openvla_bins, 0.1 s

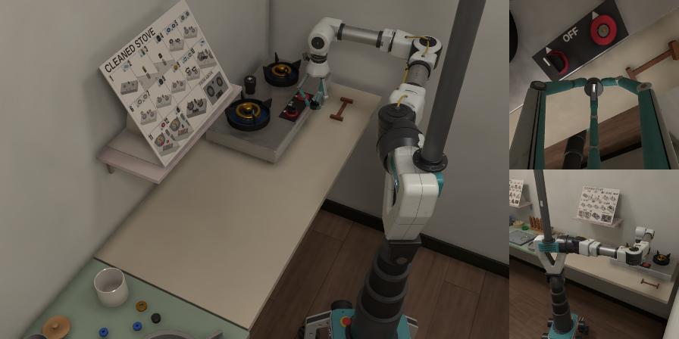R 231 -254 2124, 0 71 70, 100 -1 1, 30, tips 0 -21 198, 17 10 199, -20 12 199. Base. Camera 1434, 0 -71 -70

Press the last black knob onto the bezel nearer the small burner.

124 120 132 129 118 119 22 128 128 128 128 128 128 128 128 128 128 128 128
